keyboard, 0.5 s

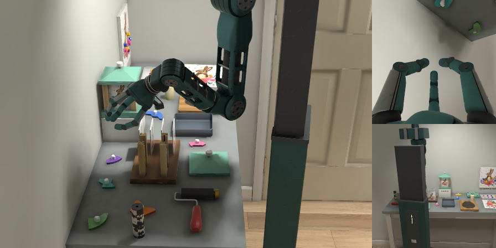R -224 735 1369, -74 64 -21, 14 -17 -98, 25, tips 0 -21 153, 18 10 152, -18 10 152. Base. Camera 974, -1 48 88, 100 1 0

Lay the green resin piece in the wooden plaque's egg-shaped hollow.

> f28
